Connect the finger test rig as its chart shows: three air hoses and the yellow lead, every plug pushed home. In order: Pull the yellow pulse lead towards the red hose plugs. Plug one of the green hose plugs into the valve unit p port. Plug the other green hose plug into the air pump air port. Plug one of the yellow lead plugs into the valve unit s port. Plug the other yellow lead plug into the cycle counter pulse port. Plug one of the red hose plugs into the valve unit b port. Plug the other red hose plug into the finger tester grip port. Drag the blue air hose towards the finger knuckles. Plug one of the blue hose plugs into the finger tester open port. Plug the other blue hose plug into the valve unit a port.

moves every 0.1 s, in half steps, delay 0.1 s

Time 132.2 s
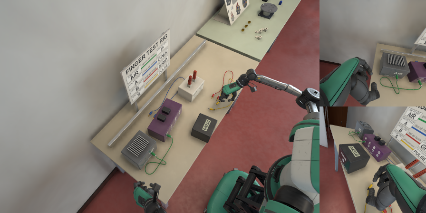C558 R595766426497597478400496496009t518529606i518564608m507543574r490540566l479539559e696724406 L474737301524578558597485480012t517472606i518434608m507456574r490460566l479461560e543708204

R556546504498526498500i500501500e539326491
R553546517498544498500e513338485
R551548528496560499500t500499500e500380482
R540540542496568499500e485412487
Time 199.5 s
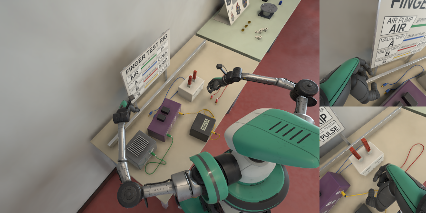C558 R561752441434566464511555583011t517528606i517566608m506543574r490540566l478539559e669704403 L452736404551578536570486430012t517472606i517434608m507456574r490460566l479461560e459708285

R507488523462560512500e498490500
R509490525460562513500e498488500
R512490526458566513500e502482498
R514490528456570514500e502482498
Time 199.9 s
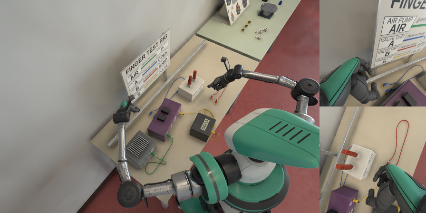C558 R562749446418553479534575557011t517528606i517566608m506543574r490540566l478539559e669703403 L452736404551578536570486430012t517472606i517434608m507456574r490460566l479461560e459708285

R517490529454574514500e502484498
R521490530452576515500e502486498
R523490530452578513500e502488498
R526492527450580513500e500484498
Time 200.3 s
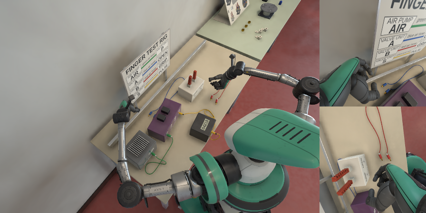C558 R566747454411543515543590501011t517528606i517566608m506543574r490540566l478539559e669699402 L452736404551578536570486430012t517472606i517434608m507456574r490460566l479461560e459708285

R530494524450582513500e500484498
R532492524450584513500e500484498
R533494519447584512500e500486498
R534492515447584512500e500484498
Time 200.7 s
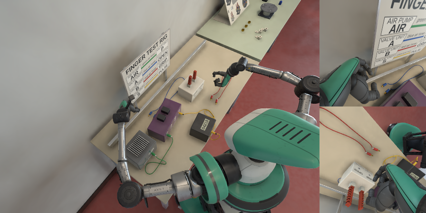C558 R573746461427548549520583448011t517528606i517566608m506543574r490540566l478539559e669696402 L452736404551578536570486430012t517472606i517434608m507456574r490460566l479461560e459708285

R533492511449584511500e503482497
R535492509449584511500e499482494
R531490503447584512500e499482496
R529488500447582512500e499482496
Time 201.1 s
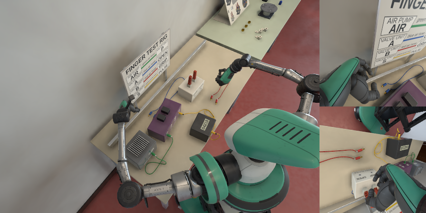C558 R580745463454562563480562424011t517528606i517566608m506543574r490540566l478539559e669693401 L452736404551578536570486430012t517472606i517434608m507456574r490460566l479461560e459708285

R526486496449580509500
R523484495449578509500
R521484493449574509500
R519480492451572511500e505486493
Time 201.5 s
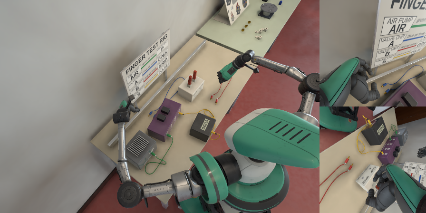C558 R587742462487585551429528435011t517528606i517566608m506543574r490540566l478539559e670689400 L452736404551578536570486430012t517472606i517434608m507456574r490460566l479461560e459708285

R514478491453570510500e503482493
R512476491455566508500
R508476492457562507500
R507476492459558507500
